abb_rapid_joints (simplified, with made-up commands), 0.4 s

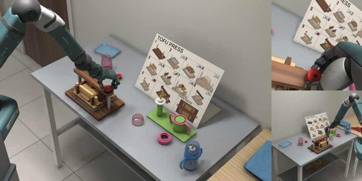R joints 49 36 117 -11 11, 431 -396 950, 10 7 -99, 52 -85 0, 25, tips 16 27 124, 21 67 125, 3 67 125. Torso joints 719. Base. Camera -951 -748 2137, 75 12 -65, 16 -99 1
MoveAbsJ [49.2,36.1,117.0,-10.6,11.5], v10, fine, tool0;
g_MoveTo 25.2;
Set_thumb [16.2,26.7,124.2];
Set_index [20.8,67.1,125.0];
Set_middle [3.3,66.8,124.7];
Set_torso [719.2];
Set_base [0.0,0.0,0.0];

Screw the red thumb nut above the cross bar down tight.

MoveAbsJ [50.1,36.3,120.0,-16.6,26.8], v60, fine, tool0;
g_MoveTo 12.5;
Set_thumb [16.0,25.6,124.2];
Set_index [21.1,68.0,125.1];
Set_middle [3.4,67.9,124.8];
Set_base [-0.1,0.0,0.0];
